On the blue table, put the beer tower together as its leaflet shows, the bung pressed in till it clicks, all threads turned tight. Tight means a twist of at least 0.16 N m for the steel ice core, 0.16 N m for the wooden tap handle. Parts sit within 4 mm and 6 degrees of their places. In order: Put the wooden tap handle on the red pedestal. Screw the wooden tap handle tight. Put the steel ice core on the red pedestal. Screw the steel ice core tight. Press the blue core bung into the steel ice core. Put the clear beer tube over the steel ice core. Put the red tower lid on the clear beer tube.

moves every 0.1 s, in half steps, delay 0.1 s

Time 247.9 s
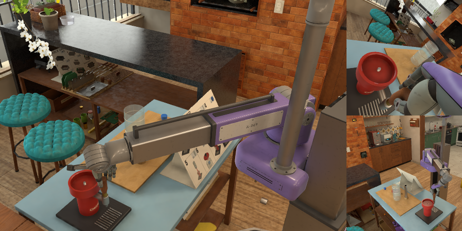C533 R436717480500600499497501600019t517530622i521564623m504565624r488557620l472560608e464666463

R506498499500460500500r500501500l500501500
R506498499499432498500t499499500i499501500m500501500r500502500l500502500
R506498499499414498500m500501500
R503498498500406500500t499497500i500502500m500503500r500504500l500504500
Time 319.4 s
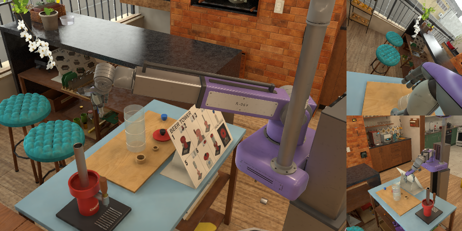C533 R426681545501600497459503591055t515512622i521583623m504583623r488583619l472585606e466635523

R544516598501534497500
R544518598502534499500
R544520598500534500500
R544522595499534498500
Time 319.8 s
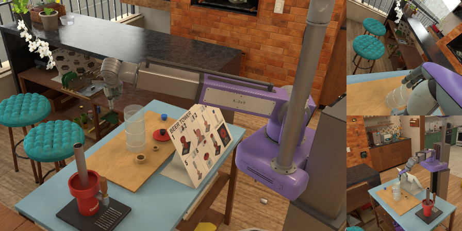C533 R435685566500600496484504599055t515512622i521583623m504583623r488583619l472585606e468638539

R545524597499536498500
R545526597500536500500
R544526595500534500500
R543528593500534500500
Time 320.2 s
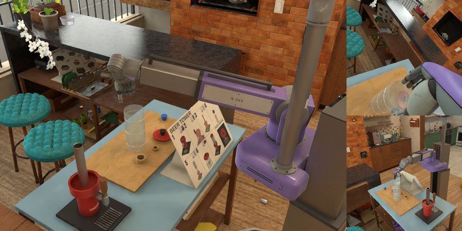C533 R444690587499600495511505599055t515512622i521583623m504583623r488583619l472585606e470642557

R545530592500534500500
R547532591500534500500
R547534591500534500500
R547536591500534500500
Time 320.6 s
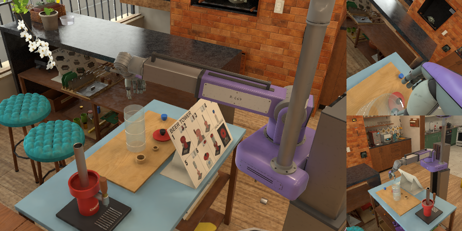C533 R453697608498600494536506593055t515512622i521583623m504583623r488583619l472585606e472648575

R547538588500534500500
R548540586500534500500
R549544583500534500500
R550548582500534500500
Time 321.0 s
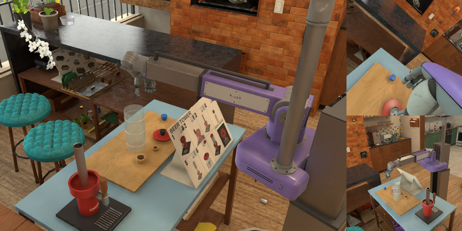C533 R463706627496600494559507580055t515512622i521583623m504583623r488583619l472585606e475656594

R551550579498534501500
R552556573498534501500
R554560568500534500500
R552566562500534500500
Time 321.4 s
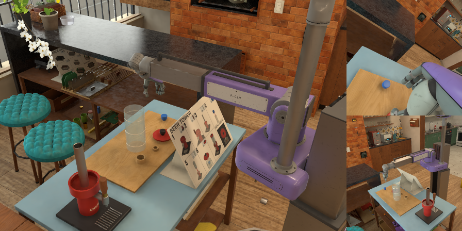C533 R474718645494600494578508562055t515512622i521583623m504583623r488583619l472585606e479666614

R551574556500534500500
R543578544500532500500
R535582530501532502500
R522570517503526501500
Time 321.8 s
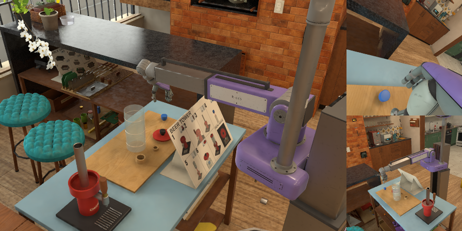C533 R484735657492600495591509540055t515512622i521583623m504583623r488583619l472585606e484680629

R511550507502518499500
R506524501
R504506500
hold
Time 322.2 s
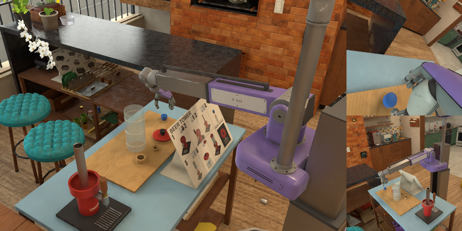C533 R487747659492600498596508527055t515512622i521583623m504583623r488583619l472585606e484690634

hold
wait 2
R502496499
R501496497
hold
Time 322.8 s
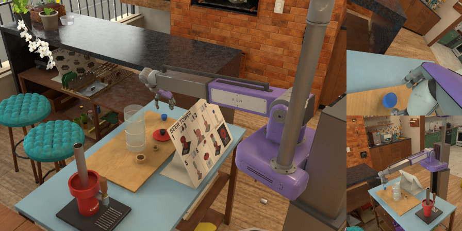C533 R487747659492600498596508527055t515512622i521583623m504583623r488583619l472585606e484690633

hold
hold
R502522503
R503544505
R502550503498500501500
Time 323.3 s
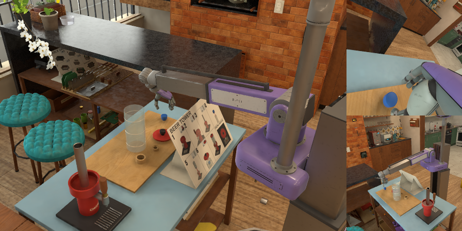C533 R487749659492600498596508527055t515512622i521583623m504583623r488583619l472585606e484692634

R503544501t500501500i500498500m500498500r500498500l500498500
R502538499t500505500i500495500m500494500r500495500l500495501
R502530499t500508500i500492500m500491500r500491500l500492502
R502516499t500511500i500490500m500489500r500490500
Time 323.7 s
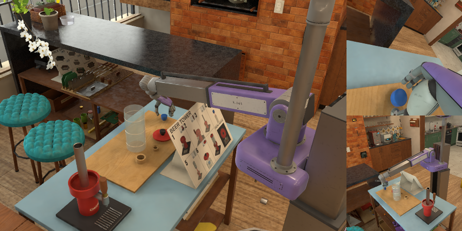C533 R487759660492600497596509527052t515514622i521581623m504581623r488582619l472582606e484701634

Ri500489500m500489500r500489500l500493501
Ri500489500m500494500r500489500l500492501
Rt500499500i500494500m500497500r500495500
R503498501t500501499i500498499m500497499r500495500l500493500
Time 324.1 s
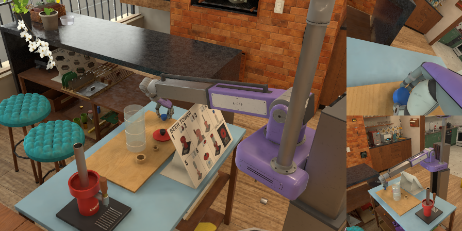C533 R486761660492600497596509527032t515522622i521569623m504569624r488569619l472573608e484703634

Rt501512497i499495499m500495499r500496500l500493500
Rt502521494i499491498m501494498
R502494499t502523493i499489498m501493498
R502480499t502522493i500486497m501490497
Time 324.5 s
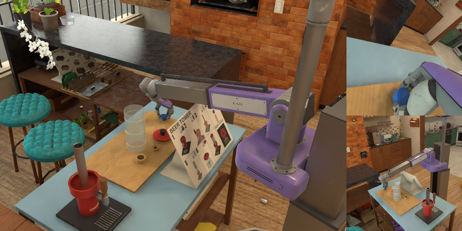C533 R487762660492600497596509527030t515523622i521568623m504568624r488563619l472565608e484703635

R502466499i500485497r500497500l500498500
R504454500
R504452500
R503468501
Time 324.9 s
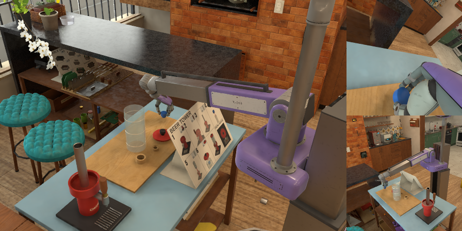C533 R487755660492600497596509527028t516524621i522567623m504568624r488560619l472563608e484698634

hold
hold
R502498499
R502494499
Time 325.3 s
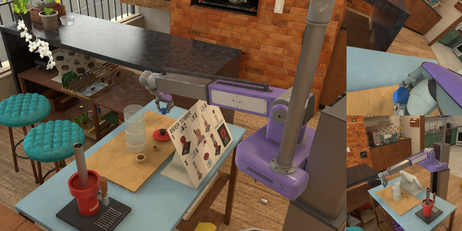C533 R487752660492600497596509527028t516524621i522567623m504568624r488559619l472562608e484694634

R498472497501494502500
R494446494501484502500
R482422483500476500500
R469412472500470500500
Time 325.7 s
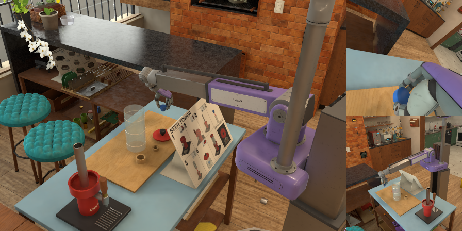C533 R485744659491600497593509535028t516524621i522567623m504568624r488559619l472562608e484689632

R457410461500468500500
R448416454500468500500
R444424447500468500500
R440428441500466500500
